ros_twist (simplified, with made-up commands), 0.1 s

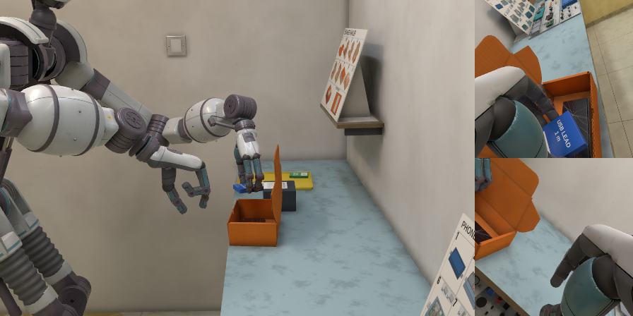R 527 -364 954, 17 1 -99, 97 16 17, 16, tips 22 33 153, 23 84 155, 9 54 93. L 681 -15 895, -1 0 -100, -29 96 0, 54, tips 21 -19 153, 30 -94 154, 6 -93 154. Base. Camera 604 -1655 1388, 3 97 -24, 100 -4 -3

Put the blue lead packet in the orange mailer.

right_twist: {linear: {x: 0.000, y: 0.000, z: 0.000}, angular: {x: 0.00, y: 0.00, z: 0.00}}
right_gripper: {position: 0.016}
right_thumb: {thumb_x: 0.000, thumb_y: 0.000, thumb_z: 0.000}
right_index: {index_x: 0.000, index_y: 0.000, index_z: 0.000}
right_middle: {middle_x: 0.000, middle_y: 0.000, middle_z: 0.000}
left_twist: {linear: {x: 0.002, y: -0.192, z: -0.063}, angular: {x: 0.00, y: 0.00, z: 0.00}}
left_gripper: {position: 0.040}
left_thumb: {thumb_x: 0.000, thumb_y: 0.000, thumb_z: 0.000}
left_index: {index_x: 0.000, index_y: 0.000, index_z: 0.000}
left_middle: {middle_x: 0.000, middle_y: 0.000, middle_z: 0.000}
cmd_vel: {linear: {x: 0.000, y: 0.000}, angular: {z: 0.00}}
